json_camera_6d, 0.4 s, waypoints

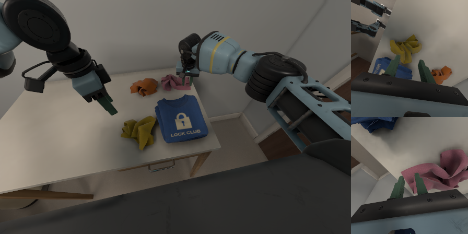R 64 -188 650, 3 45 89, -99 -12 10, 28. L -204 -38 365, 9 57 81, -53 -66 53, 49. Base. Head -11 54. Camera 1281, 0 -58 -81
{"right": {"position": [0.064, -0.188, 0.650], "rotation": [-0.149, 0.887, -0.438, -0.988, -0.119, 0.095], "gripper": 0.028}, "left": {"position": [-0.204, -0.038, 0.365], "rotation": [-0.843, 0.480, -0.241, -0.529, -0.663, 0.530], "gripper": 0.049}, "base": [0.000, 0.000, 0.000], "head": [-0.200, 0.948]}

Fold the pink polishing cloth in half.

{"right": {"position": [0.064, -0.174, 0.671], "rotation": [0.054, 0.883, -0.467, -0.999, 0.048, -0.023], "gripper": 0.028}, "left": {"position": [-0.204, -0.038, 0.365], "rotation": [-0.843, 0.480, -0.241, -0.529, -0.663, 0.530], "gripper": 0.049}, "base": [0.000, 0.000, 0.000], "head": [-0.200, 0.948]}
